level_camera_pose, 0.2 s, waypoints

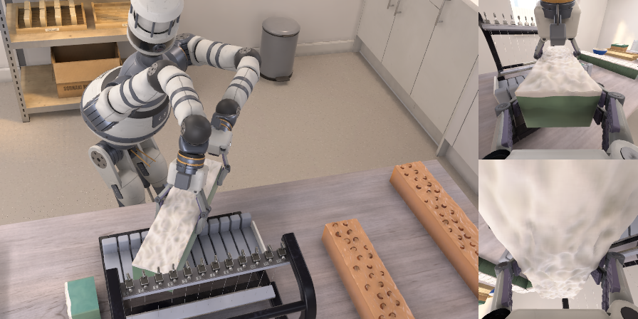R -66 977 848, -13 91 -40, 96 2 -27, 93. L -22 974 1005, -27 24 -93, -96 -2 28, 93. Camera 1122, 5 67 74, 100 -8 0
R484744462487591460596502473093 L494743501473524407404498528093

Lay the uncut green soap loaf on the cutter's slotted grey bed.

R483744462488591461596501473083 L494744501473524407404499528120
